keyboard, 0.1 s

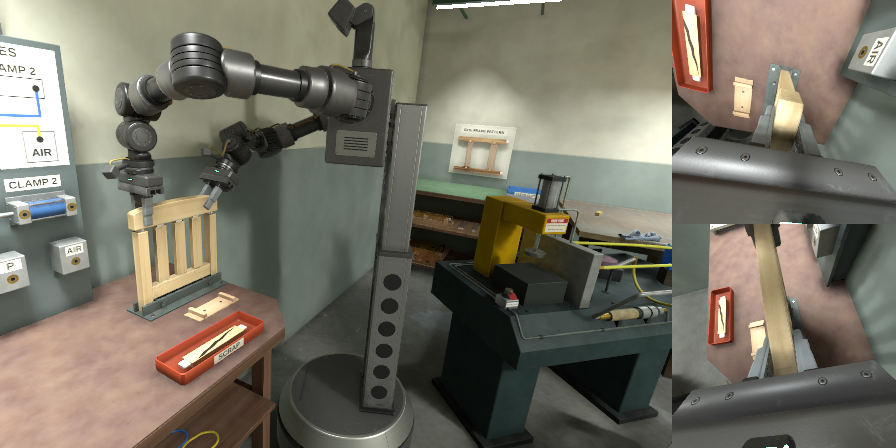R -380 277 1067, -33 73 -61, -88 -1 47, 26. L -473 283 892, -1 100 0, -88 -1 47, 26. Base. Camera 543, 2 28 96, 100 -7 0

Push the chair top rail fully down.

R> f3 x26 L> f2 x26
